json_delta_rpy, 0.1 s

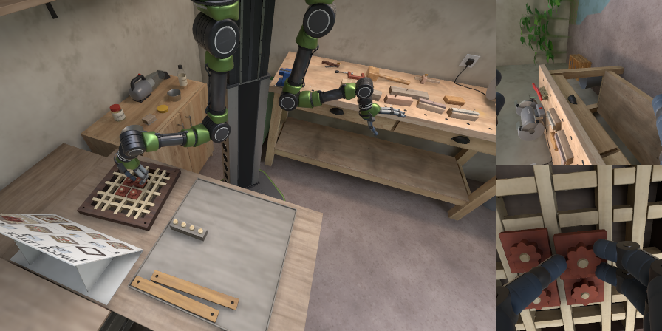R 76 -627 70, 3 4 -100, 67 74 5, 23, tips 0 -20 145, 12 20 146, -12 21 146. L 402 520 188, 66 62 -42, -30 -28 -91, 126, tips 0 75 145, 12 -74 147, -12 -74 147. Base. Camera 835 -545 882, -56 35 -75, 49 87 4

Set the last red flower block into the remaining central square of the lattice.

{"right": {"position": {"x": -0.1, "y": 0.0, "z": -2.3}, "grip": 0.07}}
